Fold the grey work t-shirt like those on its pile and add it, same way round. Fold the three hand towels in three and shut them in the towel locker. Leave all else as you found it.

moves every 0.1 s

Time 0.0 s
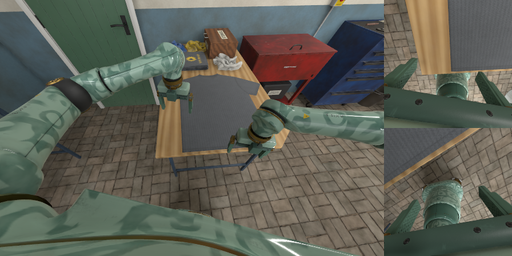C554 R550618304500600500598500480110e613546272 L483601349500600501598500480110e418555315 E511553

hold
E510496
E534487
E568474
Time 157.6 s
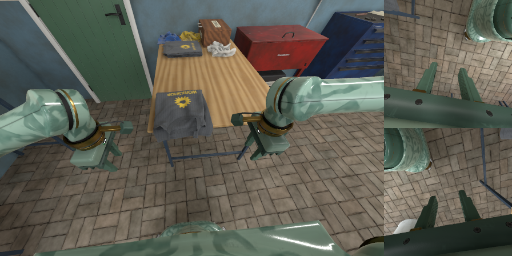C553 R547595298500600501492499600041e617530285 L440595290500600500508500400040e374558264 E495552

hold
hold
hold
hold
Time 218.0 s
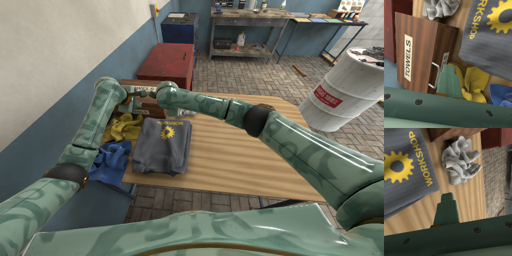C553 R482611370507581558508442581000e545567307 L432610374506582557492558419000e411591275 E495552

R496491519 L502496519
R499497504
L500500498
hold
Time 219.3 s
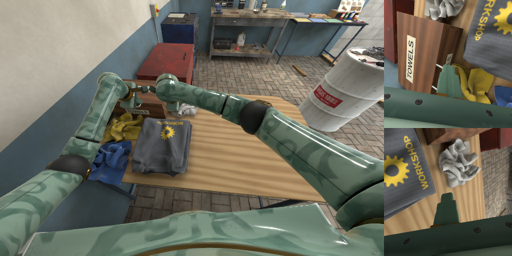C553 R482610373506582557508442581000e542564307 L432610378506582557492557418000e413588279 E495552

R500510500e500518499 L500510500e495509501
R500519500e499532497 L500519500e492516501
R500525500e498538496 L500525500e491520501
R501527500500500500500e498538496 L500527500e491521501
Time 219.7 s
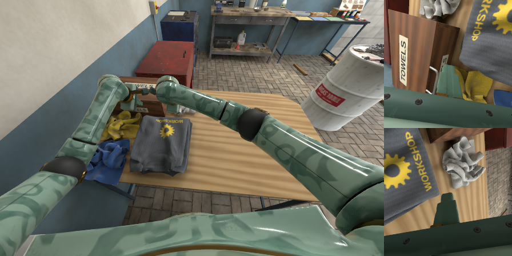C553 R482612371506582557508443582000e542568304 L433611376506582557492557418000e411587278 E495552

R501525500e498535497 L500524500e492520501
R501521500e498532498 L500521499e493519502
R500517500e498529499 L500517499e493518502
R500518499e498530499 L500518499e493519503
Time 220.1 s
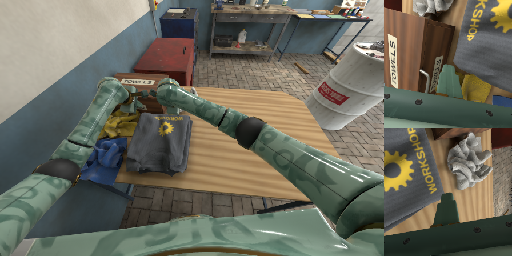C553 R482612368506582557508443582000e541573301 L433612373506582557492557418000e408586276 E495552

R500519500e497532498 L500519500e492519503
R500519500e496534497 L500518500e491518504
R500513500e494534496 L500513499e490516505
Re494523494 Le491506504
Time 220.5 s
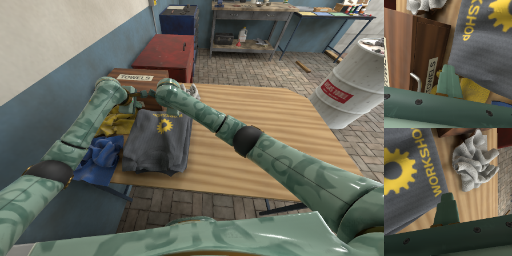C553 R483610365506582557508443582000e540578297 L433610370506582557492557418000e404585274 E495552

R501499499501500500500 L500499499
hold
hold
hold
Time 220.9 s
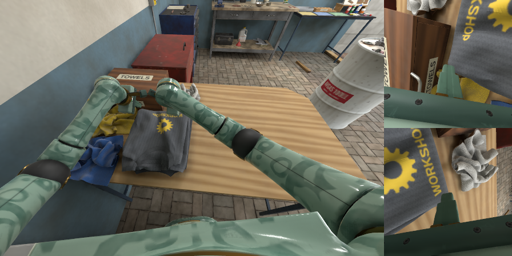C553 R483610365506582557508443581000e539580296 L433609370506582557492557418000e403585275 E495552

R500516501 L500515499
R500531502 L500528497500500501500
R500534501500501500500 L501531496500501501500
R499528500 L501526497
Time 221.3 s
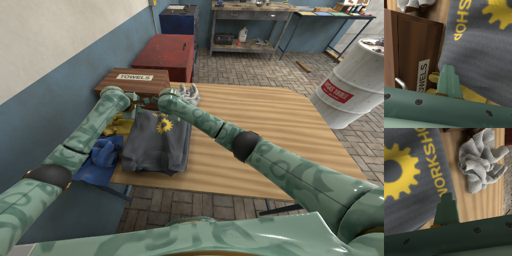C553 R483621366507582557509443581000e539582295 L433620369506582557491557418000e403588272 E495552

R499522499 L500521497
R500517500 L500517498
R500514500 L500514499
R500512500 L500512500
